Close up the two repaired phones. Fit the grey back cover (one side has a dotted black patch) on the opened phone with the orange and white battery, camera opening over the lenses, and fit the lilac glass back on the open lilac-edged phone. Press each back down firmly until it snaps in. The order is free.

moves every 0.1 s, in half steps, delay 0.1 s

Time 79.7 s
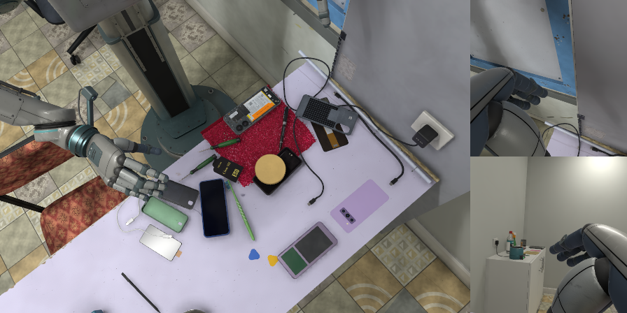C570 R451666303581559495536444426093t515490622i521603619m504605623r487605619l472601598e350588339 L536655385533591475489478403093t515510622i521397619m504395623r487394619l472398598e519595455

hold
Lm500501500
Li498500500m500515501r500508502l500502501
Li496500500m500539494r500536501l501519507
Li495500500m501557477r501558485l504543503
Lm502550466r503560464l508560482
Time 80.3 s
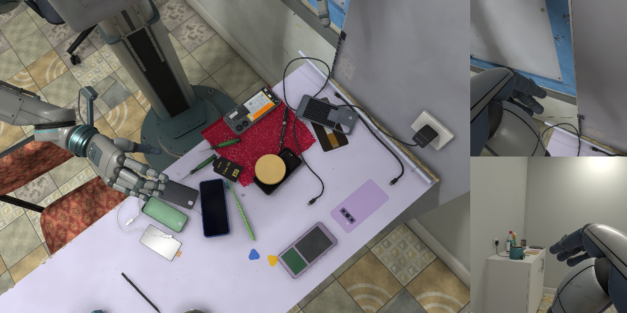C570 R451666303581559495536444426093t515490622i521603619m504605623r487605619l472601598e350588339 L536655385533591475489478403074t515510622i517397619m505445611r487443615l474430605e519595455

Lm502529471r504538462l509548467
Lr503515473l506525471
Lm501503494r501502490l503506487
Lt500499500i500501500r500501495l502502494
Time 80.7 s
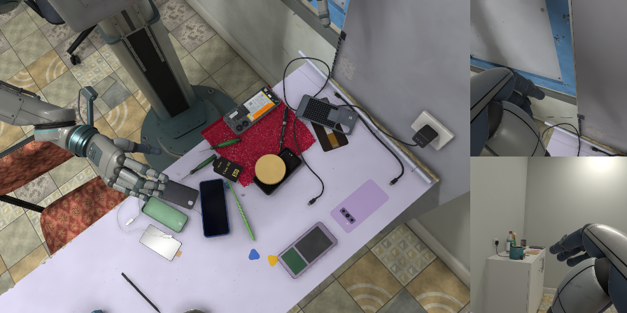C570 R451666303581559495536444426093t515490622i521603619m504605623r487605619l472601598e350588339 L536655385533591475489478403065t515510622i516397619m506463588r491468581l481467574e519595455

R500496500 L502504488499506496500t500488500i499511503r500501497
R500488500 L507510468496514490500t500488500i499510503
R500480500 L512516449495522485500t500489500r500501498
R500476500 L514520437495528483500t500493498i500507499
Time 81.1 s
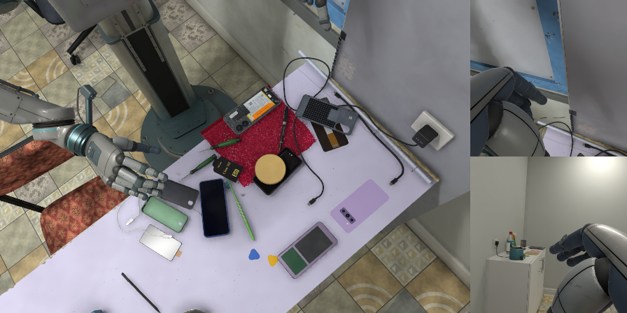C570 R451663304581558495536444426093t515490622i521603619m504605623r487605619l472601598e350586340 L537657378536589470479477405048t515498622i515407621m507463587r491468579l482468571e519595451

R500474500 L515522433495530481500t500496497i500504498
R500470500 L517522430494532479500t500497496i500505495
R500470500 L517520432494534479500t500498496
R498472500 L517518432494534479500t500495502i500506501m500501499r500500499l501500500
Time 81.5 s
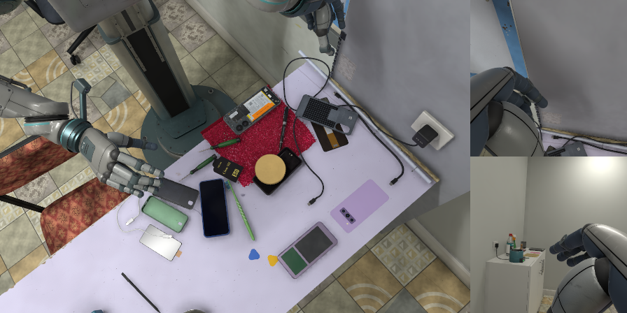C570 R451657303581559495536444426093t515490622i521603619m504605623r487605619l472601598e348583344 L541661363540582459454479414040t515493618i515413617m507463587r491469578l482468571e520596442

R498476500 L518518434494532479500t501483501i502517500m500502496r500501496l501500497
R500478500 L518518434494534479500t499500498i500499499m500500499r500500499l500499500
R502480500 L518518436497534480500m500499501
R502482500 L518518436497534480500
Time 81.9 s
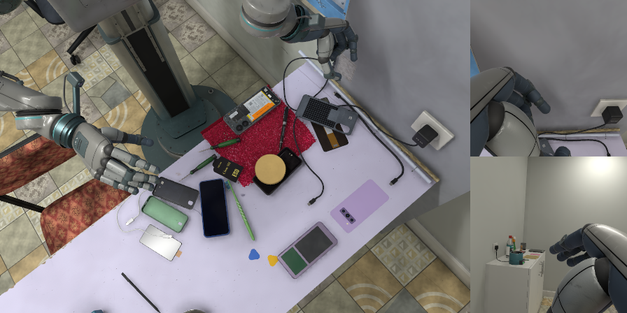C570 R451652303581558495536444425093t515490622i521603619m504605623r487605619l472601598e346581347 L544665348540574446432485428033t515488617i515417617m507464586r491469577l481468570e520598434

R500488500 L518516438497534480500t500504499r500500501
L518514438496534478500l501500501
L519514440498532478500
L519514440499534480500
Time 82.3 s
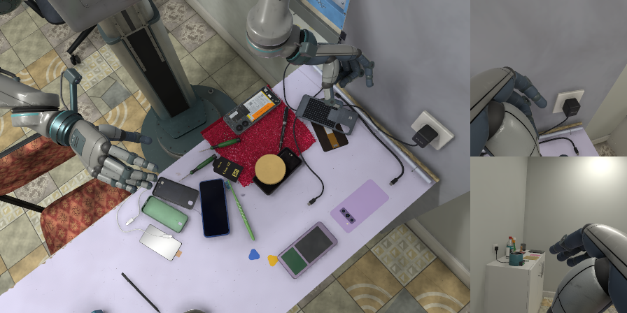C570 R451650303581559495536444426093t515490622i521603619m504605623r487605619l472601598e345580348 L548669335536568436415496447039t515492616i515413617m507463587r491469579l482468571e521600428

L521512440499534480500e508524485
L519510444499534480500
L520510446501534480500
L520510446503534479500
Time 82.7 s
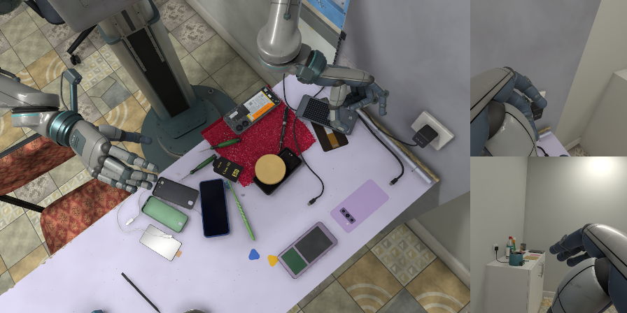C570 R451651304581559495536444426093t515490622i521603619m504605623r487605619l472601598e345580348 L551671322528563428405509471039t515492616i515413617m507463587r491469579l482468571e522605424

L520508446503534481500
L518506448503534481500
L518504450503534481500
L519504452505534481500
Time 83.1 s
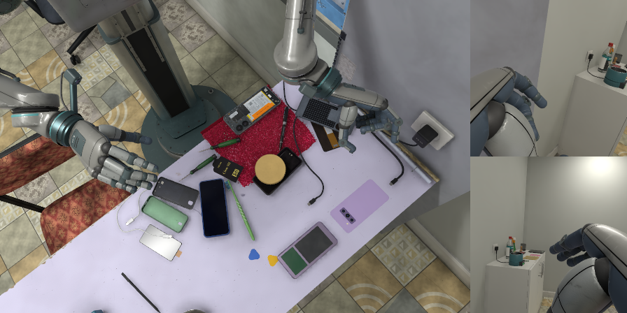C570 R451651303581559495536444426093t515490622i521603619m504605623r487605619l472601598e345580348 L555673308516562423403524499039t515492616i515413617m507463587r491469579l482468571e522609421

L521504454505534483500
L519502456507534483500
L518500459509534482500
L518498461510534484500
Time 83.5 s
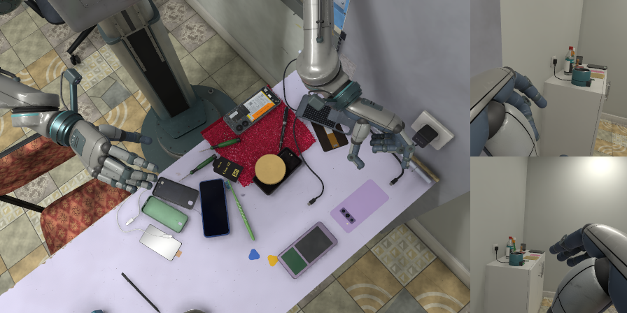C570 R451651303581559495536444426093t515490622i521603619m504605623r487605619l472601598e345580348 L558674300506565424409534522039t515492616i515413617m507463587r491469579l482468571e522614418

L516496463512534486500
L517494465514534486500
L516492471516532487500
L514492475521530491500
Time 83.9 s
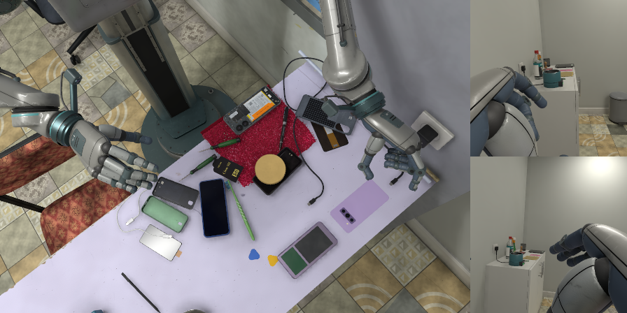C570 R451651303581559495536444426093t515490622i521603619m504605623r487605619l472601598e345580348 L560674293494572431421539547039t515492616i515413617m507463587r491469579l482468571e521616414

L511490482523528494500
L508488487526528496500
L505488495528524499500
L503490504533520503500
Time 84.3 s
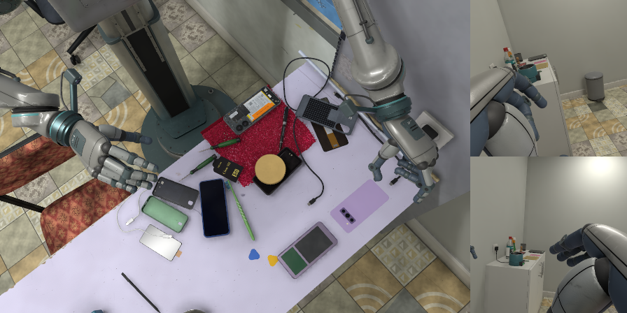C570 R451651303581558495536444426093t515490622i521603619m504605623r487605619l472601598e345580348 L562673290484584448434530569039t515492616i515413617m507463587r491469579l482468571e515614405

L500490512536514508500
L497490519536508510500
L495494521532504511500
L497498521526502512500
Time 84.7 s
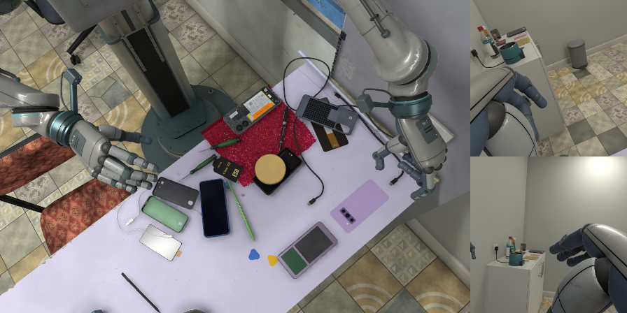C570 R451651303581558495536444426093t515490622i521603619m504605623r487605619l472601598e345580348 L561671295474593474438505578039t515492616i515413617m507463587r491469579l482468571e509614397

L498502514518500509500
hold
hold
L498500500
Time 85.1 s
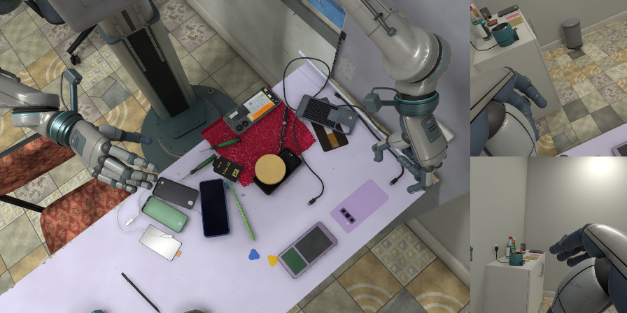C570 R451651303581559495536444426093t515490622i521603619m504605623r487605619l472601598e345580348 L561671297471593479438498578039t515492616i515413617m507463587r491469579l482468571e508617395

hold
hold
R500504500 L500502500
R500510500e500510500 L500508500e500512498
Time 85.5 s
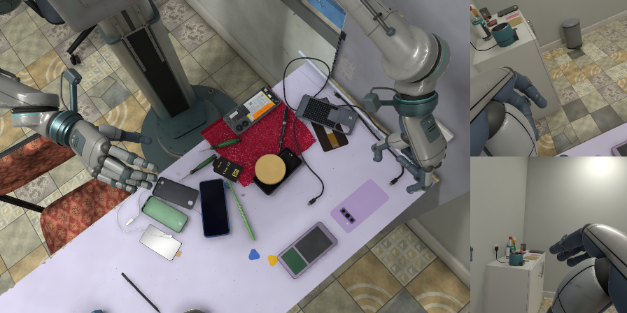C570 R451651304581558495536444426093t515490622i521603619m504605623r487605619l472601598e345580348 L561671297471593479438498578039t515492616i515413617m507463587r491469579l482468571e508616395

R500518500e500520502 L500518500e500522498
R500528500e500530502 L500530500e500532498
R500536500e500536500 L500536500e500538500
R500546500e502544498 L500546500e500544500
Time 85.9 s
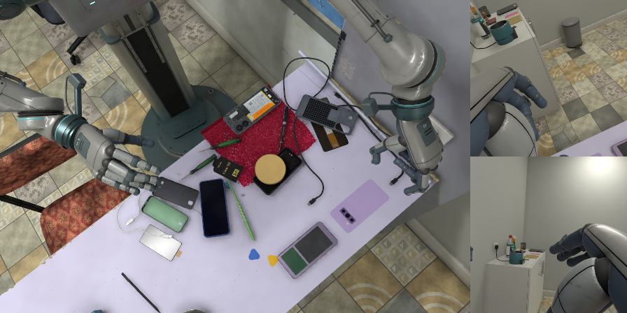C570 R451657304581558495536444426093t515490622i521603619m504605623r487605619l472601598e345586348 L561677297471593479438498578039t515492616i515413617m507463587r491469579l482468571e508623395

R500552500e503548493 L500552500e500548500
R500554500e503548493 L500554500e500550498
R502548500e501546496 L500548500e500546500
R500542500e500544500 L500544500e500544500
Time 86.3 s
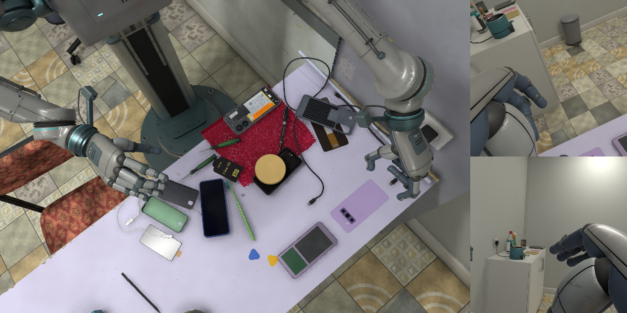C570 R451668304581558495536444426093t515490622i521603619m504605623r487605619l472601598e346596347 L561688297471593479438498578039t515492616i515413617m507463587r491469579l482468571e508633395

R500542500e498542500 L500542500e500544500
R500542500e500542500 L500540500e500542500
R500542500e500542500 L500544500e500544500
R500544500e500542500 L500544500e500544500
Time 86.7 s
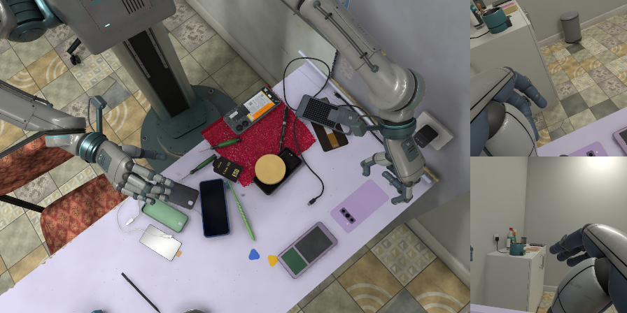C570 R451677304581558495536444426093t515490622i521603619m504605623r487605619l472601598e346606347 L561698297471593479438498578039t515492616i515413617m507463587r491469579l482468571e508642395

R500546500e500544500 L500546500e500544500
R500544500e500544500 L500544500e500544500
R500540500e498542502 L500540500e500544500
R500540500e498542502 L500540500e500542500
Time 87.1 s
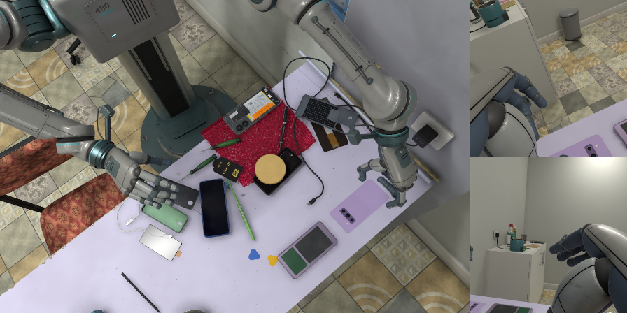C570 R451687304581558495536444426093t515490622i521603619m504605623r487605619l472601598e346615347 L561707297471593479438498578039t515492616i515413617m507463587r491469579l482468571e508652395

R500542500e500544500 L500542500e500544500
R500542500e500542500 L500544500e500544500
R500544500e500542498 L500544500e500542500
R500544500e500542500 L500542500e500542500
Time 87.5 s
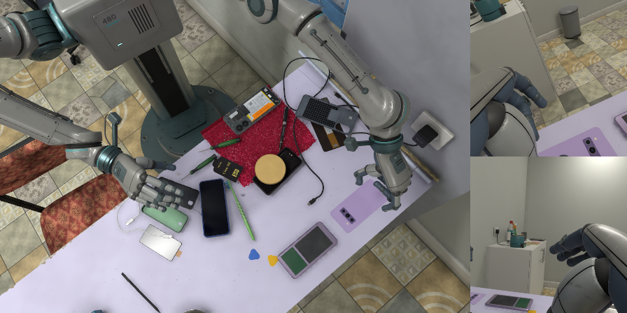C570 R451696304581558495536444426093t515490622i521603619m504605623r487605619l472601598e346625347 L561717297471593479438498578039t515492616i515413617m507463587r491469579l482468571e508661395

R500542500e500542500 L500542500e500544500
R500542500e500542500 L500542500e500542500
R500542500e500542500 L500542500e500542500
R500540500e500540502 L500540500e500542500
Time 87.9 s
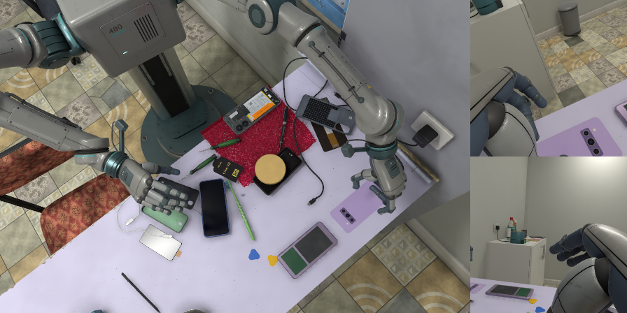C570 R451706304581558495536444426093t515490622i521603619m504605623r487605619l472601598e346634347 L561726297471593479438499578039t515492616i515413617m507463587r491469579l482468571e508670395

R500536500e499540504 L500538500e500540500
R500532500e495538507 L500532500e498540500
R500522500e497528507 L498522500e498530500
R500514500e498516502 L498512500
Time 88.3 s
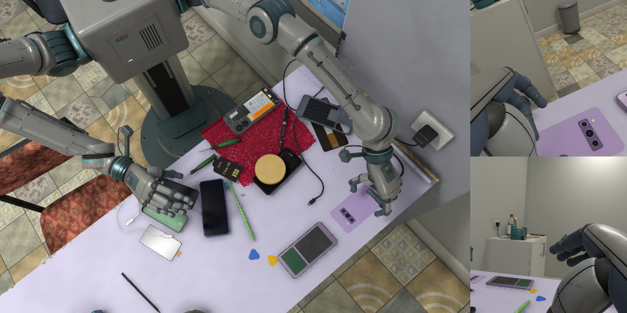C570 R451712303581558495536444426093t515490622i521603619m504605623r487605619l472601598e345642348 L561733297471593479438498578039t515492616i515413617m507463587r491469579l482468571e508678395

hold
hold
hold
hold
hold
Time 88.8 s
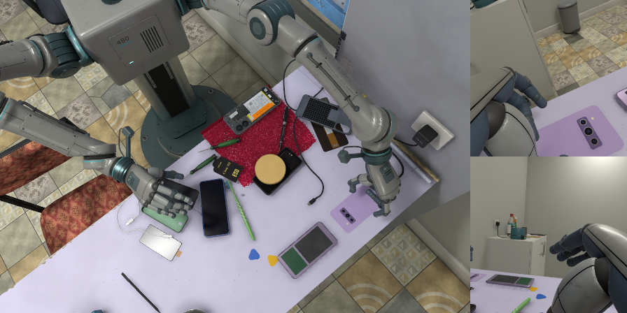C570 R451713303581558495536444426093t515490622i521603619m504605623r487605619l472601598e345642348 L561733297471593479438499578039t515492616i515413617m507463587r491469579l482468571e508679395

L498520500502500502500
L494540499505500503500
L494546499
L496540499502500502500
